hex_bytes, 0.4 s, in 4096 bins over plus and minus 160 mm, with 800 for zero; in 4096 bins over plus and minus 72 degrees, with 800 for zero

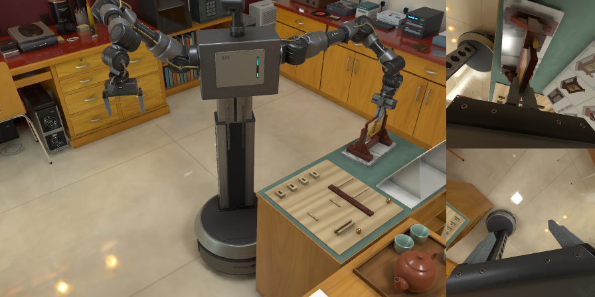R -389 788 1330, 0 100 0, -99 0 -11, 110. L 743 1143 1772, -25 94 -24, 68 0 -73, 8. Base. Camera 1332, -2 59 81, 100 3 0

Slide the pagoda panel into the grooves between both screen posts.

8008008008008008000008757FB939800800800FFA800800800
